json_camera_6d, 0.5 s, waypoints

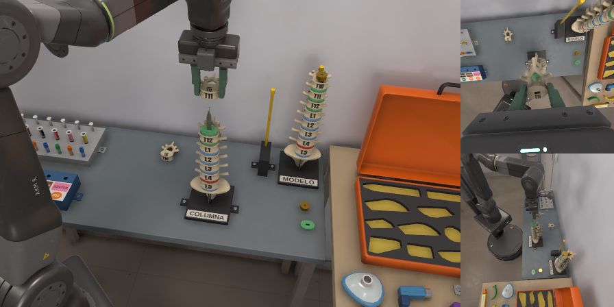R -43 -133 824, -3 69 72, 99 12 -7, 41. Base. Camera 903, 3 -69 -72
{"arm": {"position": [-0.043, -0.133, 0.824], "rotation": [0.140, -0.714, 0.686, 0.990, 0.123, -0.075], "gripper": 0.041}, "base": [0.000, 0.000, 0.000]}

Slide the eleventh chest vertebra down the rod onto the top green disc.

{"arm": {"position": [-0.045, -0.110, 0.835], "rotation": [0.139, -0.713, 0.687, 0.990, 0.121, -0.074], "gripper": 0.037}, "base": [0.000, 0.000, 0.000]}
